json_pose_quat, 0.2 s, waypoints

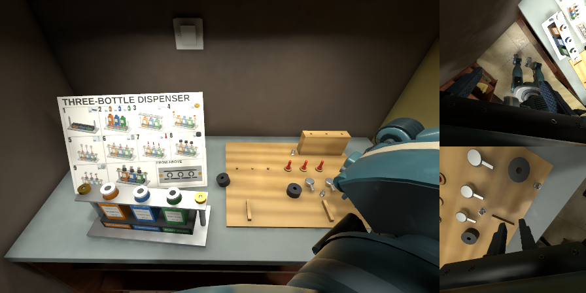R 152 -512 93, 0 0 -100, -100 -5 0, 24. L 331 253 542, 0 0 -100, 0 -100 0, 110. Base. Head -35 41. Camera 98 -48 549, 61 -43 -66, -58 -82 0
{"right": {"position": [0.152, -0.512, 0.093], "rotation": [0.001, -0.723, 0.690, 0.002], "gripper": 0.024}, "left": {"position": [0.331, 0.253, 0.542], "rotation": [0.000, 1.000, 0.000, 0.000], "gripper": 0.110}, "base": [0.000, 0.000, 0.000], "head": [-0.614, 0.721]}

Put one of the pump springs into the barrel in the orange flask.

{"right": {"position": [0.112, -0.542, 0.081], "rotation": [0.001, -0.758, 0.652, 0.002]}, "head": [-0.611, 0.720]}
